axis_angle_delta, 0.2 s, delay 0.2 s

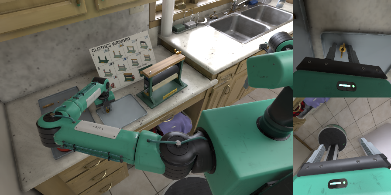R 364 -251 279, 0 0 -100, 0 -100 0, 110. L 572 477 16, 0 0 -100, 27 -96 0, 34. Base. Camera -145 378 856, 67 -13 -73, -20 -98 0

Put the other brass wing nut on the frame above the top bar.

right position: 0.0 0.0 0.0; rotation: 0.09 -1.00 -0.02 0.1
left position: 0.0 -0.1 -0.1; rotation: 0.14 0.98 -0.14 0.1; gripper: 0.0
base: 0.0 0.0 0.0
